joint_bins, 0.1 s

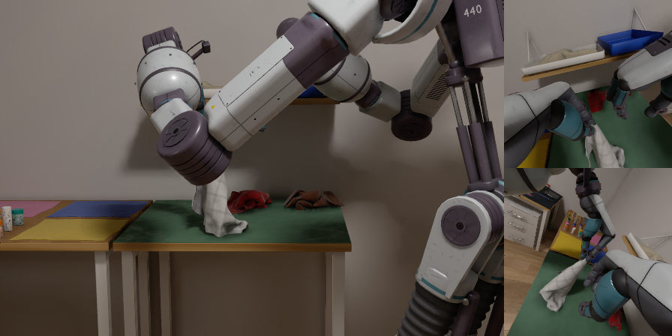R joints 57 27 -52 127 31 -98 44, 559 27 1044, 0 -1 -100, 93 38 0, 34, tips 21 31 154, 30 85 155, 5 85 155. L joints 49 33 -25 105 70 -86 4, 648 111 1042, -25 -24 -94, -73 68 2, 0, tips 21 -50 154, 30 -66 156, 5 -61 154. Torso joints 541. Base. Camera -784 1398 1202, 69 -71 -14, -72 -70 -1

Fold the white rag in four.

125 130 131 134 127 125 134 73 128 128 128 128 128 128 128 128 128 129 129 127 131 125 128 128 0 128 128 128 128 128 128 128 128 128 128 128 128 128
